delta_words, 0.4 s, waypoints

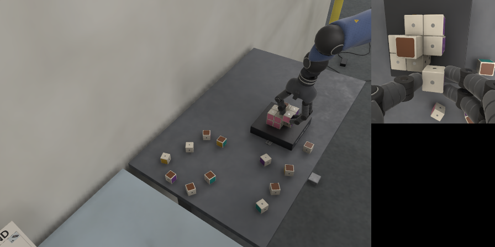R 335 873 917, -16 98 10, 75 19 -63, 28, tips 0 -26 176, 15 25 178, -15 25 178. Base. Camera 1013, -6 70 72, 100 8 0

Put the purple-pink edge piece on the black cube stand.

R right 5 down 11 away 6 tipaway 2 close 14t500507498i500494498m500494499 B500500500
